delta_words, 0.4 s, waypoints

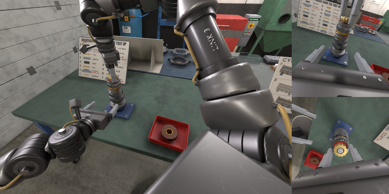R -157 290 477, 0 100 0, -43 0 90, 50. L -179 364 356, 17 26 95, 99 0 -17, 94. Head -40 41. Camera 520, 0 66 75, 100 0 0

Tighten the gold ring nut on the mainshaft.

R down 1 away 1 ccw 51 L right 0
